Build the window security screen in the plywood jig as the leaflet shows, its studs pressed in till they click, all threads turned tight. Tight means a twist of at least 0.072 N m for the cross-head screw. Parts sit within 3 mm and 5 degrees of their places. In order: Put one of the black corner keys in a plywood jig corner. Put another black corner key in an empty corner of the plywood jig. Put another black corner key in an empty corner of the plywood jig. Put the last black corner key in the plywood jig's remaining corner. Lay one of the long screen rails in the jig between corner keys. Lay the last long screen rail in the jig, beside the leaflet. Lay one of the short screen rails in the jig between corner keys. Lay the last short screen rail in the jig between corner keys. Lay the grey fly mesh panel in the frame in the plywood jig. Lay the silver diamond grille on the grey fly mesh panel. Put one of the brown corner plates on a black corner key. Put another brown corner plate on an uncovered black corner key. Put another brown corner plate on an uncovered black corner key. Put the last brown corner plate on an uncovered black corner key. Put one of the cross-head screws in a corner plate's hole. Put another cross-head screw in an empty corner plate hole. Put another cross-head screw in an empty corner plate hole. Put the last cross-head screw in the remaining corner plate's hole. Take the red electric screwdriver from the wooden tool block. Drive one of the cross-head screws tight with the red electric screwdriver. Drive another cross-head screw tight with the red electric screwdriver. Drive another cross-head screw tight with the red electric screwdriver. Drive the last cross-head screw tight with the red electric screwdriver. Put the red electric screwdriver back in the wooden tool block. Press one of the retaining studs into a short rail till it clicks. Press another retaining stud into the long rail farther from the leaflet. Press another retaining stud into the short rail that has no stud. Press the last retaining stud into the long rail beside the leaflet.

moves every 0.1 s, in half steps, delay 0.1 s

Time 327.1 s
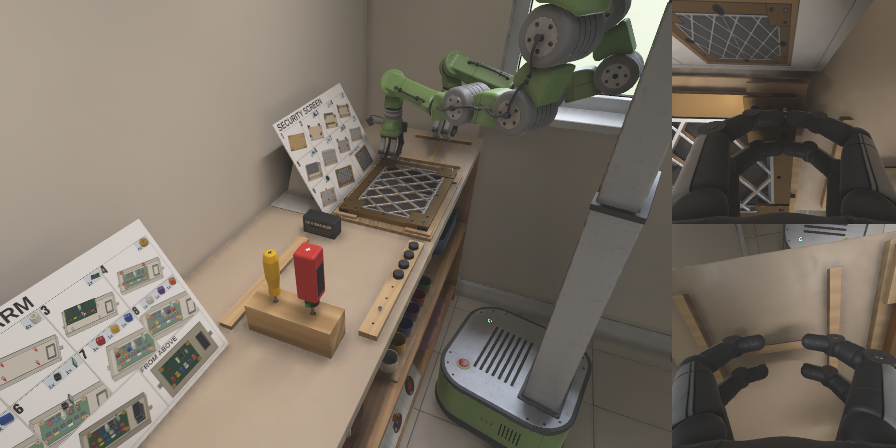C534 R596652606500600500446500416035t518474631i518526631m482526631r482474631e656599559 L545660582500600500544500590003t518510631i518491631m482494630r482506630e584591515

hold
hold
hold
L501500498
L501502498
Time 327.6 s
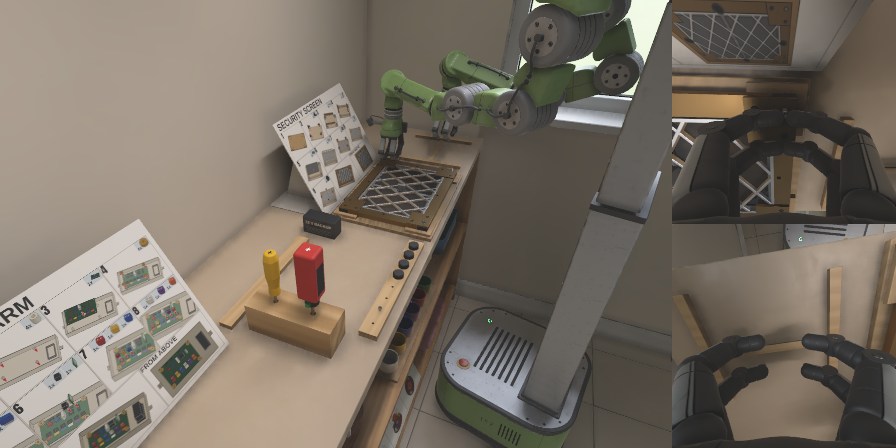C534 R596652606500600500446500416035t518474631i518526631m482526631r482474631e656599559 L545660582500600500544500590003t518510631i518491631m482494630r482506630e584591515

hold
L501500498t500496498i500505497
Lt500499499i500502499m500501499r500499499
Lt500501500i500499500m500499500r500501500
Lt500502500
Lt500503500i500497500m500498500r500502500
Lt500503500i500497500m500497500r500503500
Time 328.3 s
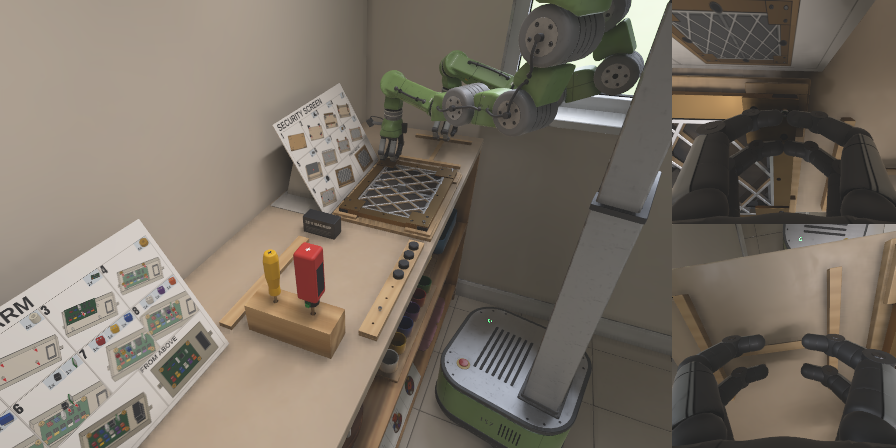C534 R596652606500600500446500416035t518474631i518526631m482526631r482474631e656599559 L545660582500600500544500590005t518511631i518490631m482493630r482507630e584592515

Lt500505500i500494500m500493500r500507500
Lm500493501r500507501
Lt500502500
hold
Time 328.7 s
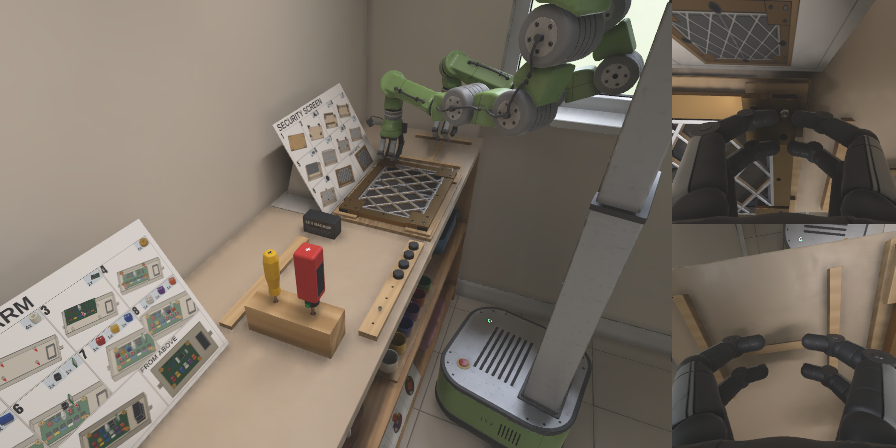C534 R596652606500600500446500416035t518474631i518526631m482526631r482474631e656599559 L545660582500600500544500590015t518516631i518485631m482486630r482514630e584592515

hold
Lm500499500r500501500
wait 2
L502486496
L502474495
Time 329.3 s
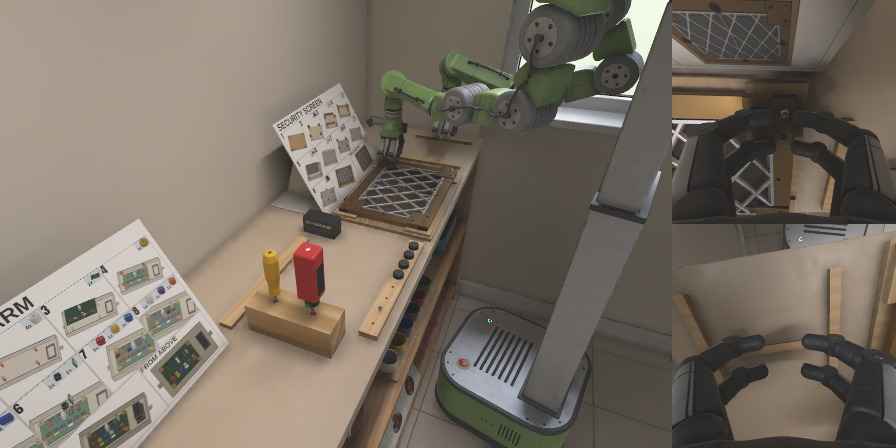C534 R596652606500600500446500416035t518474631i518526631m482526631r482474631e656599559 L545659582500600500544500590016t518516631i518484631m482484631r482516631e584591515

L499474478500494500500
L496480456500486500500
L492486431500478500500
L489488412501472498500
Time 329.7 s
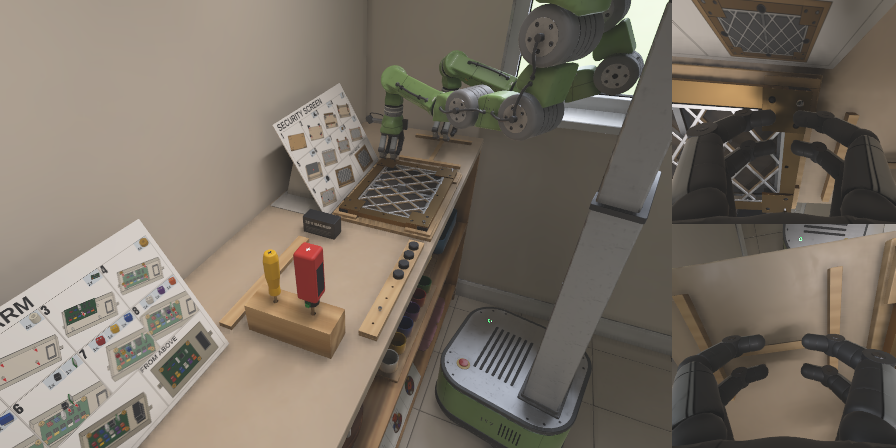C534 R596653606500600500446500416035t518474631i518526631m482526631r482474631e656599559 L544655574499600501535499594016t518516631i518484631m482484631r482516631e586593508

L486492399499470497500
L483494396498468499500
L479498396498466499500
L476498397498464499500
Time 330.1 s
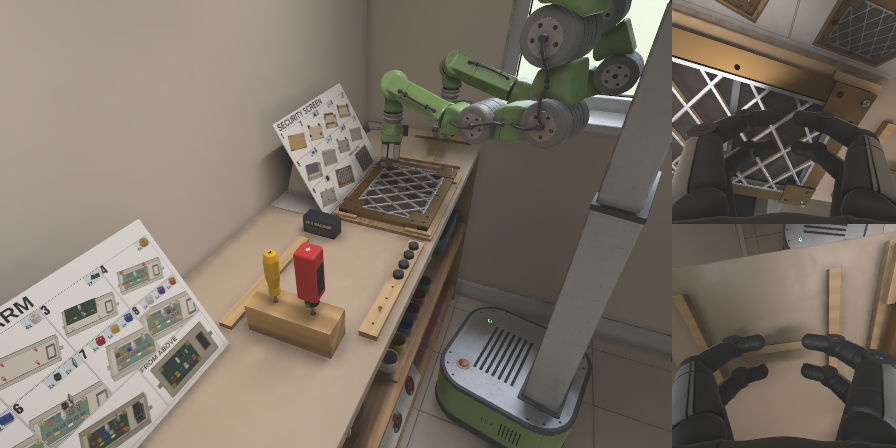C534 R596652606500600500446500416035t518474631i518526631m482526631r482474631e656599559 L540653552500600502512498599016t518516631i518484631m482484631r482516631e590596493

L468498400496462498500
L460498403496462498500
L456500403497464501500
L454500403497464501500
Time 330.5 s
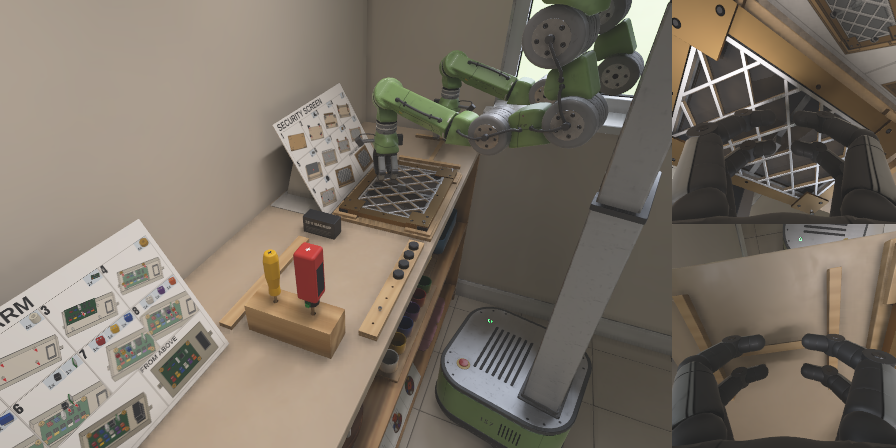C534 R596652606500600500446500416035t518474631i518526631m482526631r482474631e656599559 L532653531500600501485499599016t518516631i518484631m482484631r482516631e593598483

L456500403498466499500
L458500402498468499500
L464502400497468501500e499496478
L468500400497470501500e501496478
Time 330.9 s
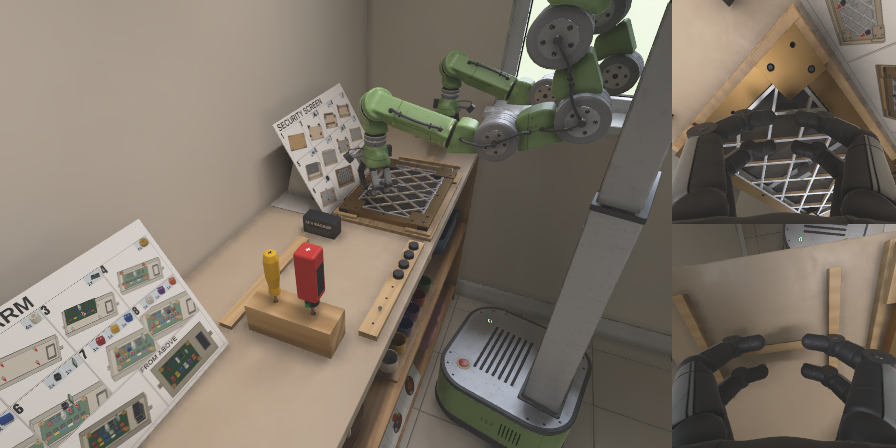C534 R596652606500600500446500416035t518474631i518526631m482526631r482474631e656598559 L523653510500600501461499592016t518516631i518484631m482484631r482516631e593598478

L473502398497470501500e501500478
L477502395500470500500e500502480
L479500396500472500500e497498481
L481502395497472501500
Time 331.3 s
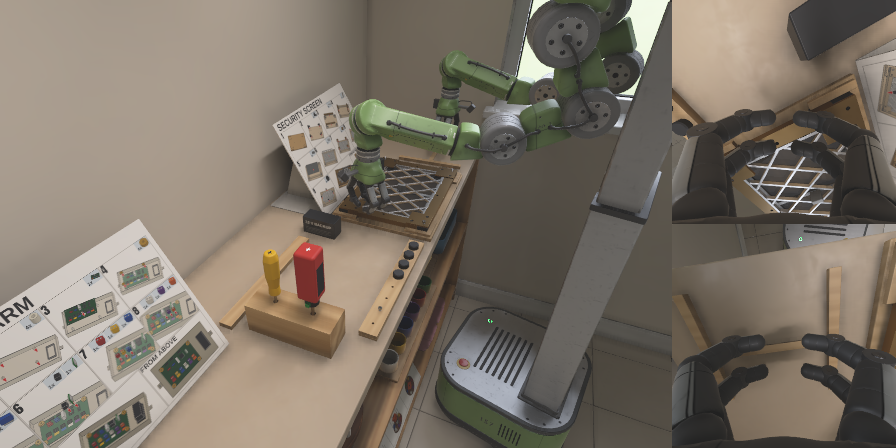C534 R596652606500600500446500416035t518474631i518526631m482526631r482474631e656598559 L518653488500600502442499581016t518516631i518484631m482484631r482516631e593597473

L486502395497472501500
L490502395497472501500
L493504394497470501500
L497504395498470499500
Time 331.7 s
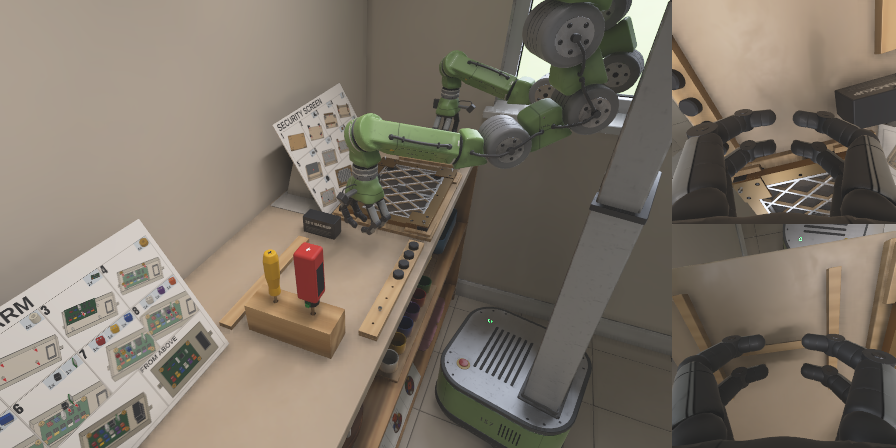C534 R596652606500600500446500416035t518474631i518526631m482526631r482474631e656598559 L515654465500600501425499566016t518516631i518484631m482484631r482516631e592598469

L501502395498470499500
L506504395497470501500
L512506396497470501500
L520506397498468499500
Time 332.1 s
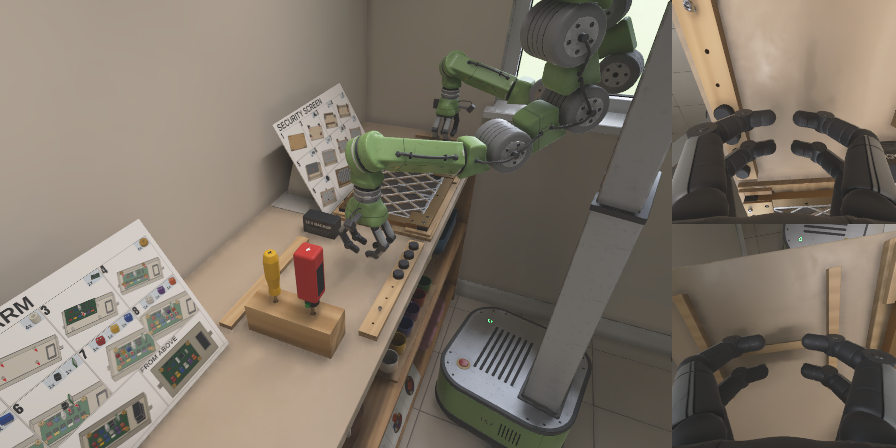C534 R595652606500600500446500416035t518474631i518526631m482526631r482474631e656598559 L516656443500600501412499548016t518516631i518484631m482484631r482516631e590598464

L524506397498466499500
L527510400498464499500
L520514412497468501500
L511518426497474501500
